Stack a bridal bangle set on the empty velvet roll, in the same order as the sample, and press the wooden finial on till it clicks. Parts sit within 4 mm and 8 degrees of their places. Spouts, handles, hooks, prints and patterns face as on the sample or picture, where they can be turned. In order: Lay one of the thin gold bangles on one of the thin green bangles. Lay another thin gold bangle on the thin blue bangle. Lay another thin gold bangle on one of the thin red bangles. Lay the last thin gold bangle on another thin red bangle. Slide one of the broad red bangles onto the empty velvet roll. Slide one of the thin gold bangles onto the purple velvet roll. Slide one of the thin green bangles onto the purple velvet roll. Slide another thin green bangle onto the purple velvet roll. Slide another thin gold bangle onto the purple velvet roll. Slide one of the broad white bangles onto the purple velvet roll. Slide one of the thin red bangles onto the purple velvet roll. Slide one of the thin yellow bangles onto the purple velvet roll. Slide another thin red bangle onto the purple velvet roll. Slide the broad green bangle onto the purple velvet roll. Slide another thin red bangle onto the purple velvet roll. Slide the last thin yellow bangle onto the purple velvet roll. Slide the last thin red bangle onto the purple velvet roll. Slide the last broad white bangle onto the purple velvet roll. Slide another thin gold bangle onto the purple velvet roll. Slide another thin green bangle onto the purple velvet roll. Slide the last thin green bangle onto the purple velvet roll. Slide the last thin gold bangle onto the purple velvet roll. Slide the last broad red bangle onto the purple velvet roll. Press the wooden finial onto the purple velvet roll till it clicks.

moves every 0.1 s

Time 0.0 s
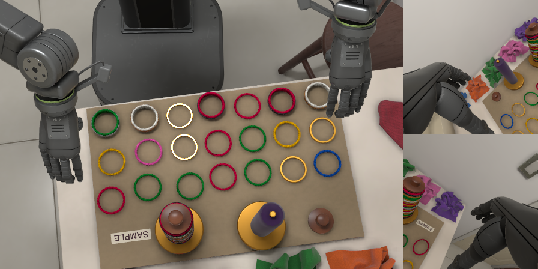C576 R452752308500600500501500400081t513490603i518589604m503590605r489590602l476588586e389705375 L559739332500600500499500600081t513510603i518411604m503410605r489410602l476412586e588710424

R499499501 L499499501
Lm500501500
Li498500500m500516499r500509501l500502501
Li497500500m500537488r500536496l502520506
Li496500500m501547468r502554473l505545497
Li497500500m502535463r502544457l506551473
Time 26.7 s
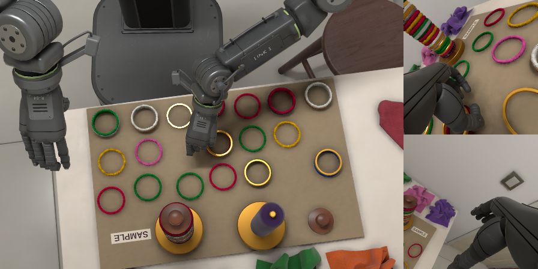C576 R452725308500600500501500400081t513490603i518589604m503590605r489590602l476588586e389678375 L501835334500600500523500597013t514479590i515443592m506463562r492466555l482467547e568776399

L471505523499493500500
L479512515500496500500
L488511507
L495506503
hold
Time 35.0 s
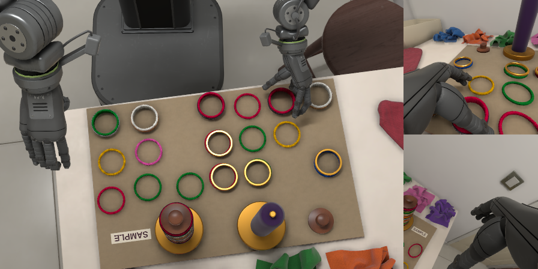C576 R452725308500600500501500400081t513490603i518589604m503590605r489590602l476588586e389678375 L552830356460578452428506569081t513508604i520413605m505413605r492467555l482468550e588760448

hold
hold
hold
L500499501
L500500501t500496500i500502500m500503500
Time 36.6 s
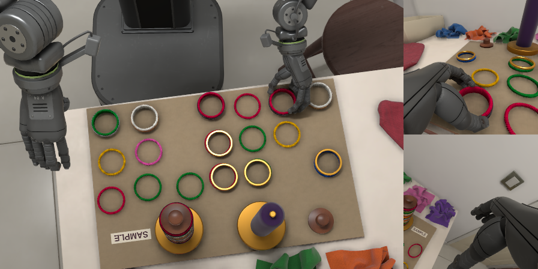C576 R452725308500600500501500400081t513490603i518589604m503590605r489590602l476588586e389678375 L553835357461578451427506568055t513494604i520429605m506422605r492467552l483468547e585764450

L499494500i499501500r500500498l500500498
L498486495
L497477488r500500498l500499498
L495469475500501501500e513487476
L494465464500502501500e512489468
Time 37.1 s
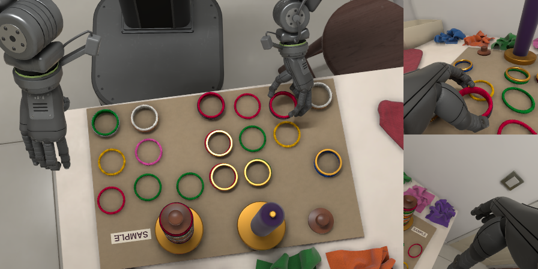C576 R452725308500600500501500400081t513490603i518589604m503590605r489590602l476588586e389678375 L552826351460578451428506569055t513494604i519430605m506423605r492467550l482467545e588761446

L492462456500503500500e510492464
L492461454500503500500r500499499l500499499e506495464
L491459455500503500500
L491457456499504500500
L492455458499504500500
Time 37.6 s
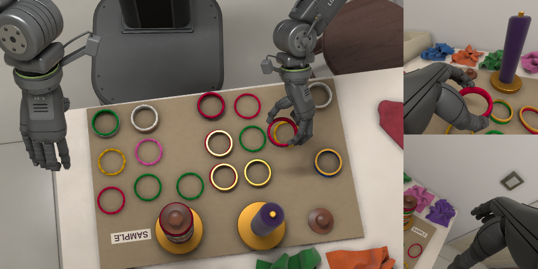C576 R452725308500600500501500400081t513490603i518589604m503590605r489590602l476588586e389678375 L548809330458578453431506572055t513494604i519430605m506423605r492466549l482466544e591758430

L492454459499504500500r499499499
L492453461500504500500
L492452461500504500500
L492452461500504500500
L491453461499504500500
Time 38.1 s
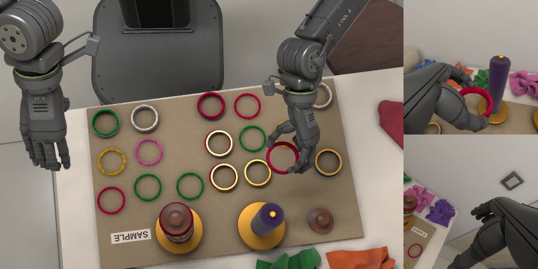C576 R452725308500600500501500400081t513490603i518589604m503590605r489590602l476588586e389678375 L545788311455578456436506576055t513494604i519430605m506423605r491465548l482466544e590757415

L490455459499504500500
L489460457499504500500e483499456
L489472456
L490486456500502500500
L491500460
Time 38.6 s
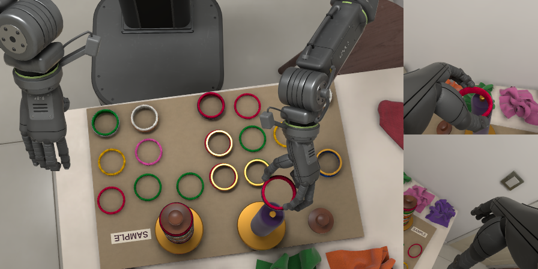C576 R452725308500600500501500400081t513490603i518589604m503590605r489590602l476588586e389678375 L540775291453578459440505580055t513494604i519430605m506423605r491465548l482466544e582758397

L492508466499501500500
L494509479
hold
hold
hold
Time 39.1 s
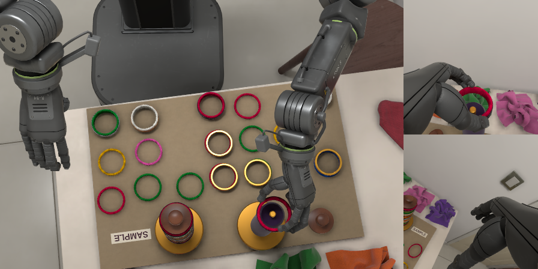C576 R452725308500600500501500400081t513490603i518589604m503590605r489590602l476588586e389677375 L539777284452577459440506580055t513494604i519430605m506423605r491465548l482466544e575760390

hold
hold
hold
L499502502
L499505502
L499511502
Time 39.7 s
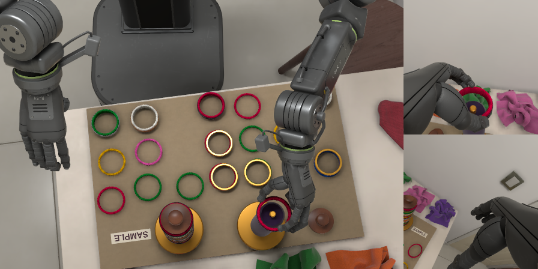C576 R452725308500600500501500400081t513490603i518589604m503590605r489590602l476588586e389677375 L539779284452577458440506580055t513494604i519430605m506423605r491465548l482466544e575760390

L499517501
L499523501
L499528501
L499536501
L500543502e492513503
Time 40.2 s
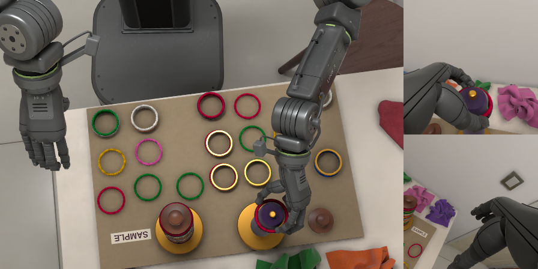C576 R452725308500600500501500400081t513490603i518589604m503590605r489590602l476588586e389677375 L539790284452577458440506580055t513494604i519430605m506423605r491465548l482466544e573764392

L500548501e490514502
L499549501
L499549501
L499549502
L500548501
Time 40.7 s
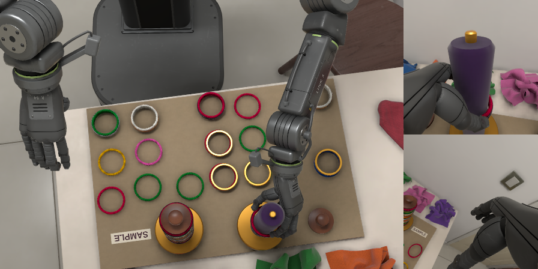C576 R452725308500600500501500400081t513490603i518589604m503590605r489590602l476588586e389678375 L539812284452577458440506580055t513494604i519430605m506423605r491465548l482466544e568772393

L500547501
L499542501
L499535502
L499521502
L500509501
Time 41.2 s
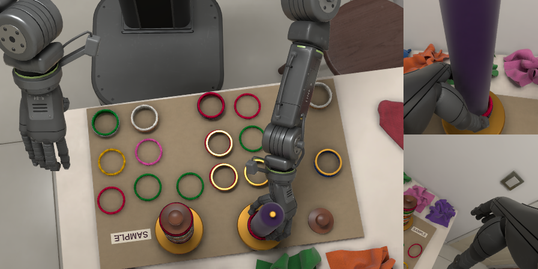C576 R452725308500600500501500400081t513490603i518589604m503590605r489590602l476588586e389678375 L539830284452577458440506580055t513494604i519430605m506423605r491465548l482466544e560777393

Lt499492500m499506500r500499500
hold
hold
L500499501t499494500m500505500
Lt500498500m500502500
L500498501t500501500i500499500m500499500
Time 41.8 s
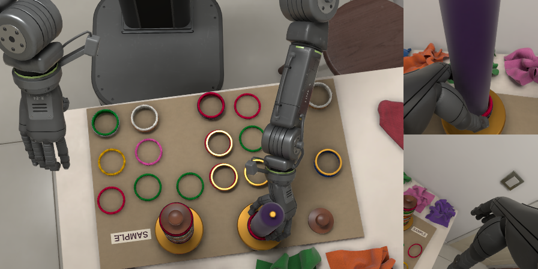C576 R452725308500600500501500400081t513490603i518589604m503590605r489590602l476588586e389678375 L539830284452577458440506580057t513495605i519429605m505422605r491465548l482466544e560777392

Lt500501500i500498500m500499500
L500497501t500502500i500497500m500498500
L500496502t500502500i500497500m500498500
L502495503t500507500i500493500m500494500r500501501l500500501
L504495506t500511500i500487500m500490500r500502503
L511496511t500511499i500488500l501502503
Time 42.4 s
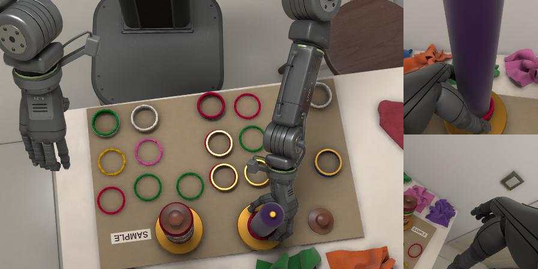C576 R452725308500600500501500400081t513490603i518589604m503590605r489590602l476588586e389678375 L540829285452577458440506580072t513502605i520420606m505415605r491466549l482466545e561777393

L517497517t500506499m500496500r500502503l501502503e519494513
L521497522m500501500r500500502
L520497524500499500500r500500502
L510499529501496500500r500500502l500500502
L497500533501493500500
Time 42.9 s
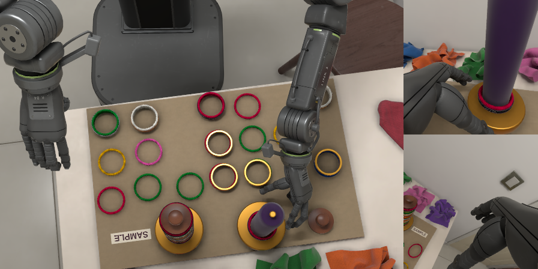C576 R452725308500600500501500400081t513490603i518589604m503590605r489590602l476588586e389678375 L547828294453578458439506579081t512508604i519414606m505412605r492467553l482468548e570776402

L481502536500490500500
L469503535499487500500r500499501l500500501
L458503529499484500500
L451502522500483500500r500499501e455531515
L448501517500485500500e453526508
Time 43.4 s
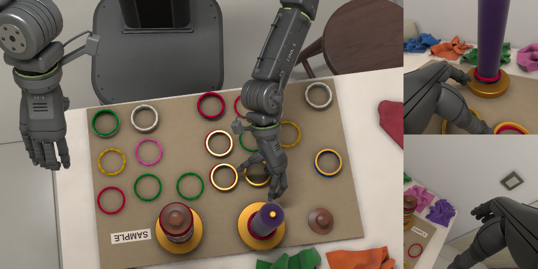C576 R452725308500600500501500400081t513490603i518589604m503590605r489590602l476588586e389678375 L534829308463578449424506565081t512508604i519415606m505413605r492466555l482468550e560788416

L450502515500487499500e455521504
L461506510500491500500
L473510506500495500500
L486509502
hold
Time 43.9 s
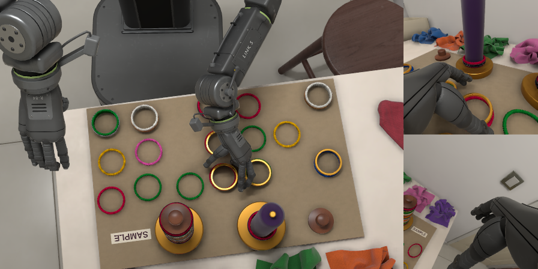C576 R452725308500600500501500400081t513490603i518589604m503590605r489590602l476588586e389678375 L518832312470578445416506554081t512508604i519415606m505413605r492466555l482468550e545795417

hold
hold
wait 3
L501499501
hold
hold
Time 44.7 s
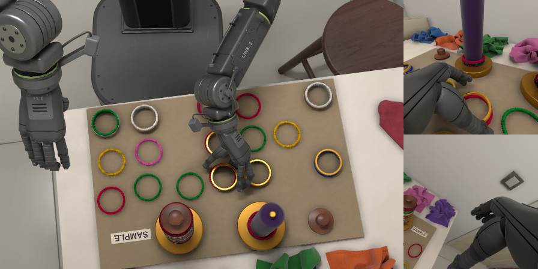C576 R452725308500600500501500400081t513490603i518589604m503590605r489590602l476588586e389678375 L518833311470578445416506555081t512508604i519415606m505413605r492466555l482468550e545795417

hold
L500506501t500495501i500501500m500503500
L501511501t500489501i500506500m500508500
Lt500486501i501509500m500512500
Lt500489500m500512500
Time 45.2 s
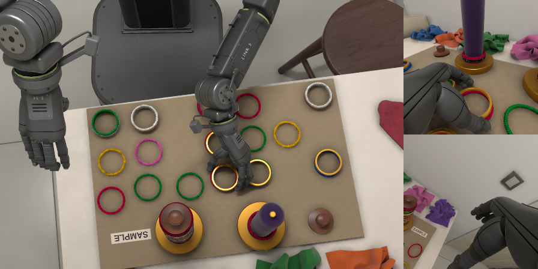C576 R452725308500600500501500400081t513490603i518589604m503590605r489590602l476588586e389678375 L519836312470578445416506555062t513497605i520423606m505422605r492466555l482468550e544795417

Lt500498500i500508499m500510500
Li500497500m501500500
Lt500495500i500498500m500501500r500500499l500499499
Lt500492500r500500497l501500498
Lt500495500m500502500
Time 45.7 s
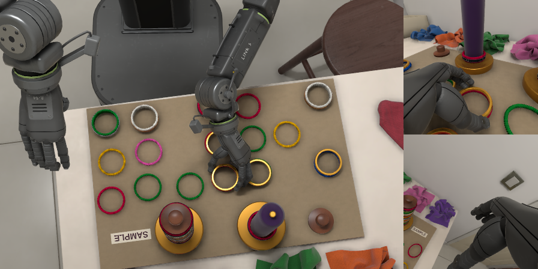C576 R452725308500600500501500400081t513490603i518589604m503590605r489590602l476588586e389678375 L519836312470578445416506555058t513494605i520423606m505424605r492466553l482467548e544795417

Li500501500m500505500l501500498
Lt499497500i500502500r500500498l500500498
L500499501r500500498
L500497501t499496500l500499499
L500494501r500499498l500499499
L501483501t500495500
L503471500500501500500
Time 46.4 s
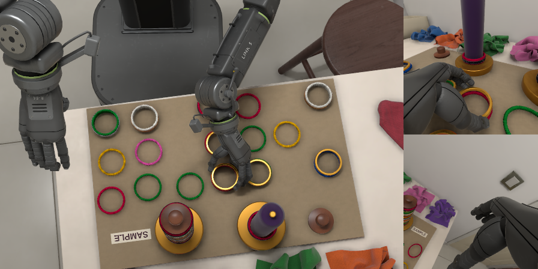C576 R452725308500600500501500400081t513490603i518589604m503590605r489590602l476588586e389678375 L519833312470578445416506555057t513494605i520425606m505425606r492465550l482466545e545795417

L507457498500503500500i500501500m500504499e519492495
L511447497500506500500e527488491
L515441495500508500500e532484489
L517439494499509500500e533482487
L518439493499510500500e533479484
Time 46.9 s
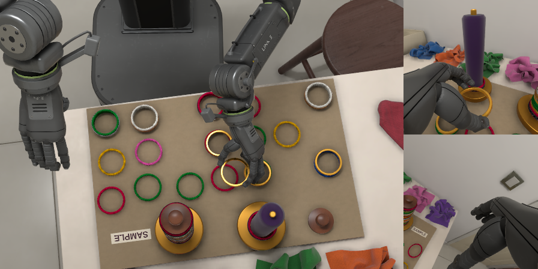C576 R452725308500600500501500400081t513490603i518589604m503590605r489590602l476588586e389678375 L524811310465578448422506562056t513494605i520426606m505425605r492465550l482466545e556790414

L518440492500510500500e532476482
L518441489500510500500e529473479
L518442484500510500500
L518448478500510500500
L517456472500510500500
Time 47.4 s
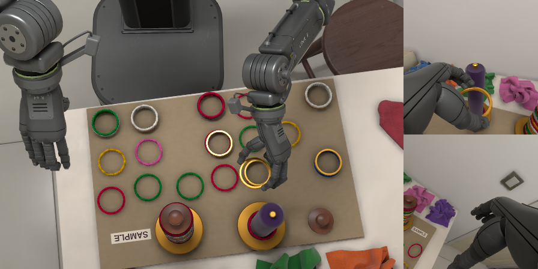C576 R452725308500600500501500400081t513490603i518589604m503590605r489590602l476588586e389677375 L532785303457578454432506573056t513494605i520426606m505425605r492465550l482466545e568778404

L515471465500508500500
L513486461499506500500
L511500461499504500500
L511509466499503500500
L507509479
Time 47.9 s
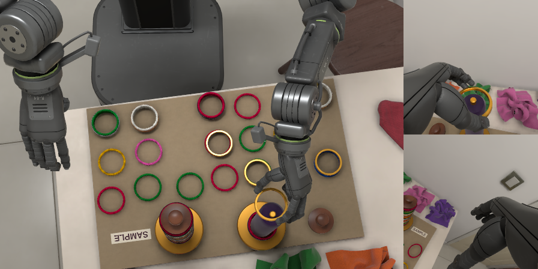C576 R452725308500600500501500400081t513490603i518589604m503590605r489590602l476588586e389677375 L538779287453578458440506580056t513494605i520426606m505425605r492465550l482466545e567771392

hold
L500502499
hold
hold
hold
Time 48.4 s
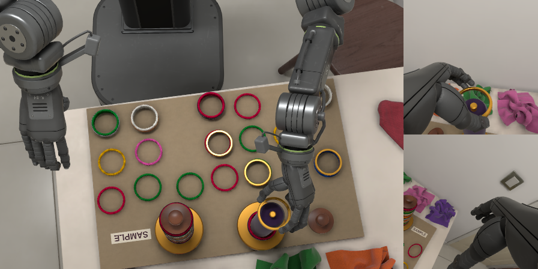C576 R452725308500600500501500400081t513490603i518589604m503590605r489590602l476588586e389677375 L539780284453578458440506580056t513494605i520426606m505425605r492465550l482466545e566771391

hold
hold
L498499502
hold
hold
hold
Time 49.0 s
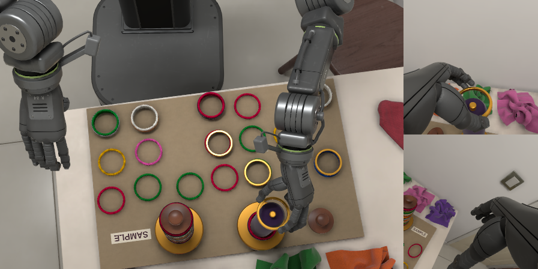C576 R452725308500600500501500400081t513490603i518589604m503590605r489590602l476588586e389677375 L539780284453578458440506580056t513494605i520426606m505425605r492465550l482466545e566771391

L500502501
L500505501
L500511501
L499516501
L499521501
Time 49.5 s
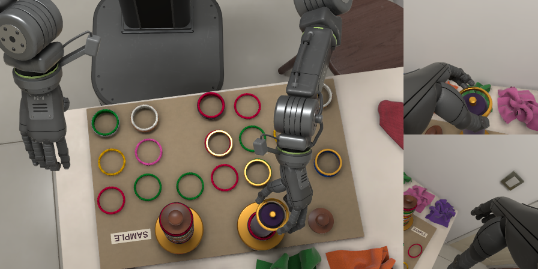C576 R452725308500600500501500400081t513490603i518589604m503590605r489590602l476588586e389677375 L539785284453578458440506580056t513494605i520426606m505425605r492465550l482466545e566772392

L499524501
L500532502
L500539502e494509505
L499544501
L499545501
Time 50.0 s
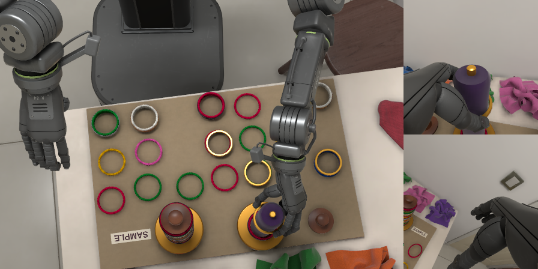C576 R452725308500600500501500400081t513490603i518589604m503590605r489590602l476588586e389677375 L539802284453578458440506580056t513494605i520426606m505425605r492465550l482466545e563776395

L500545501500500500500
L500545502
L500545502
L499544502
L499539501
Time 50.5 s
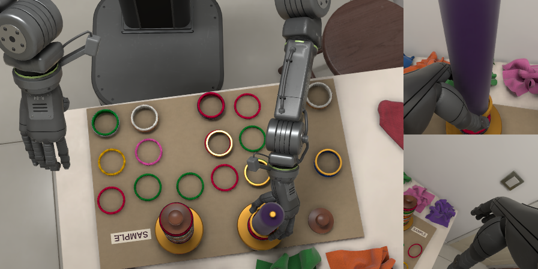C576 R452725308500600500501500400081t513490603i518589604m503590605r489590602l476588586e389677375 L539822284452577459440506580056t513494605i520426606m505425605r492465550l482466545e558781396

L499531501
L500519501
hold
hold
hold
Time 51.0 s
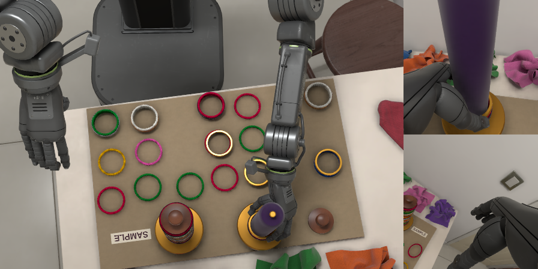C576 R452725308500600500501500400081t513490603i518589604m503590605r489590602l476588586e389677375 L539829284453577458440507580056t513494605i520426606m506425605r492465550l482466545e554782395

hold
Lt500497500m500503500
L500499501t500499500m500501500
Lt500501500i500499500m500499500
L500498501t500501500i500498500m500499500
L500497501t500502500i500497500m500498500
L500496502t500503500i500497500m500497500
L502495504t500507500i500494500m500494500r500500501l500500501
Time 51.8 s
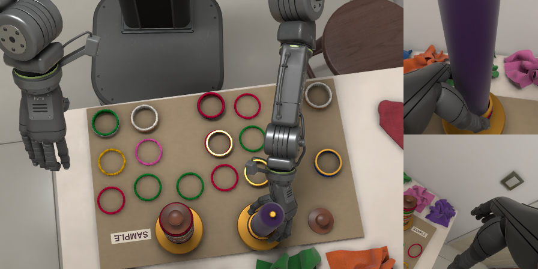C576 R452725308500600500501500400081t513490603i518589604m503590605r489590602l476588586e389678375 L539828284453578458440506580061t513496605i520423606m506422605r492465550l482466545e555782395

L505495506t500512499i500489499m499490500r500500502
L512495512i500492499
L519496518i500496499r500500502l500500501
L523497524t499502500i500499500l500500501e525495520
L520497527500501500500r500500502l500500501e526495523
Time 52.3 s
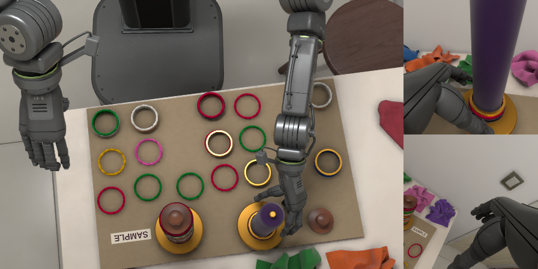C576 R452725308500600500501500400081t513490603i518589604m503590605r489590602l476588586e389677375 L545827290453578458440506580081t513508604i520413605m505413605r492465552l482466547e561782401

L510498535500503500500l500500501
L499500543500504500500r500500502l500500501
L488505551500506500500l500500501
L482509555500507500500l500500501
L480510557500508500500r500501501l501501502
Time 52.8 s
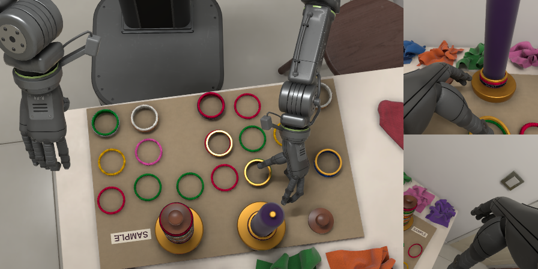C576 R452725308500600500501500400081t513490603i518589604m503590605r489590602l476588586e389678375 L545828309451578461445507583081t512508604i520413605m505413605r492465554l481466548e570782418

L481508557500508501500l501500501
L482506555500508501500
L483505550500507500500l500500501
L485508537
L488511522
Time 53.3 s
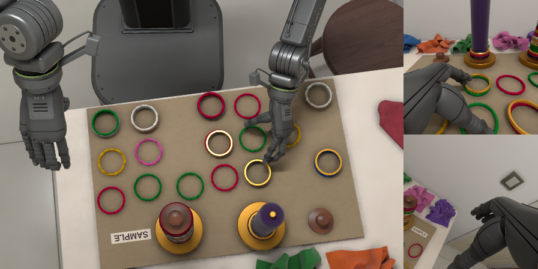C576 R452725308500600500501500400081t513490603i518589604m503590605r489590602l476588586e389678375 L537831332447578467454507589081t512508604i520413605m505413605r492466555l482467550e573781437

L492510510500501501500
hold
hold
hold
hold
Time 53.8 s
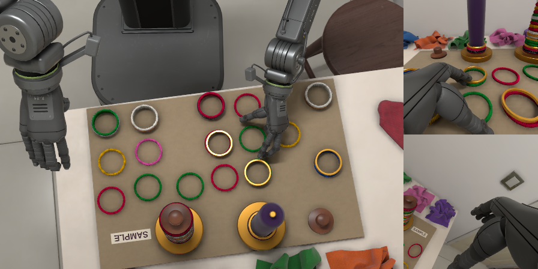C576 R452725308500600500501500400081t513490603i518589604m503590605r489590602l476588586e389678375 L535834334446577467455506589081t512508604i520413605m505413605r492466555l482467550e571782439

hold
hold
L499506501t500493500i500505500m500507500
L499511501t500487500i500511500m500513500
Lt500487500i500511500m500513501
L500502501t500493500i500511500m500507501
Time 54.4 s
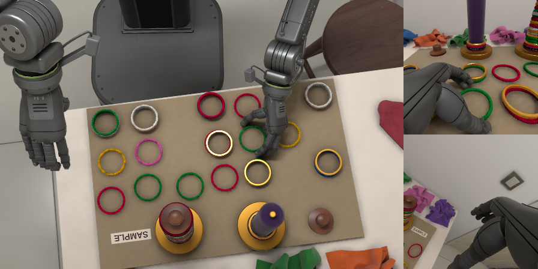C576 R452725308500600500501500400081t513490603i518589604m503590605r489590602l476588586e389678375 L535837334446577467455506589064t513499604i520423605m505423605r492466555l482467550e570783438

L500499501t499493500i500505500m500505500
Lt499498500i500499500m500501500
Lt500494500i500499500m500503500r500500499l500500499
Lt500493500r500500497l500500498
Li500502500m499504500
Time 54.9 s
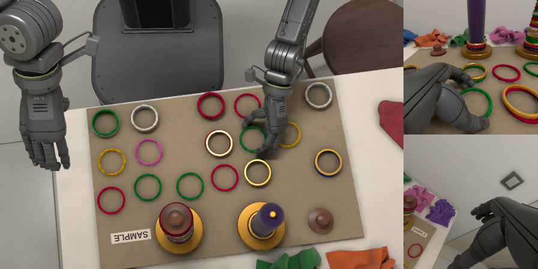C576 R452725308500600500501500400081t513490603i518589604m503590605r489590602l476588586e389678375 L536837335446578467455506589057t513495604i520427606m506423605r492466554l482467549e570783439

Lt500493500i500503500m499505500l501500498
L499498500r500500498l501500498
L499494500
L500482496r500499498l500500498
L500470491e512490491
L501457481500498499500e514489482
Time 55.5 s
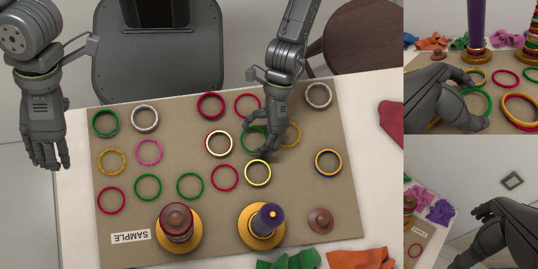C576 R452725308500600500501500400081t513490603i518589604m503590605r489590602l476588586e389678375 L536831333446578467455506589056t514494604i520430606m505423605r492466551l482467546e572781438

L500449472500497500500e512490474
L500444466500496500500e508493469
L500443465500496500500
L499442467500496500500
L498441468500495500500
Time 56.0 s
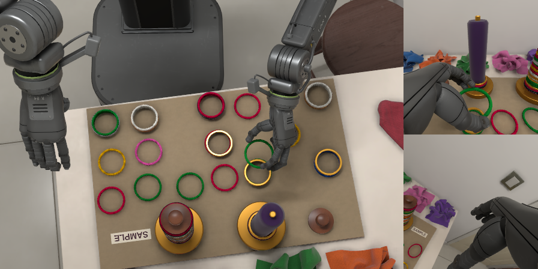C576 R452725308500600500501500400081t513490603i518589604m503590605r489590602l476588586e389678375 L536807318448578464450506586056t514494604i520430606m505423605r492466550l482467546e576778424

L498440469500495500500t498494500m501506499r499499499l500499499
L499441468499495500500
L500444465499495500500
L501450461499495500500
L503463459500496500500
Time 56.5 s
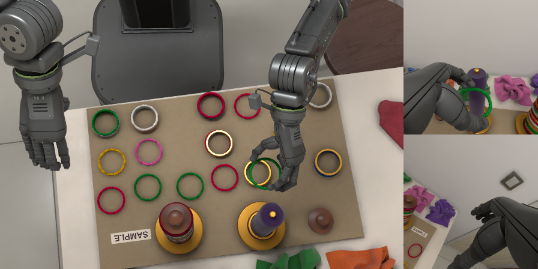C576 R452725308500600500501500400081t513490603i518589604m503590605r489590602l476588586e389678375 L536782302451578460443506582056t512494604i520430606m506423605r491465549l482466545e573774405

L505479458500497500500
L506496460t501494500e485491467
L505507464e485493474
L504509476499499499500e489496483
hold
